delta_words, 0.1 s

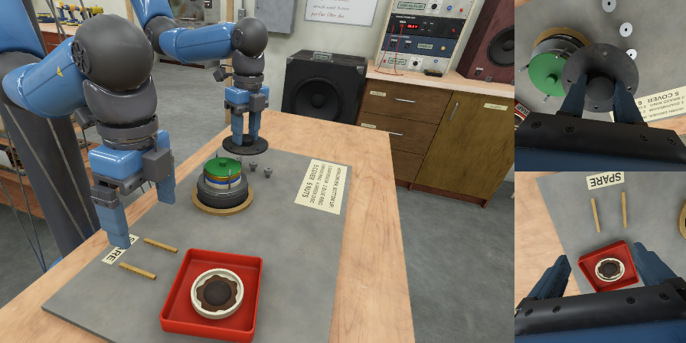R -147 282 320, 0 100 0, 34 0 94, 94. L -9 288 634, 0 100 0, 76 -1 65, 40. Base. Camera 1287, 4 52 85, 100 -7 0

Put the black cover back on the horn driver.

R right 0 tipaway 0 L left 30 up 1 near 40 cw 7 close 10 B500500500
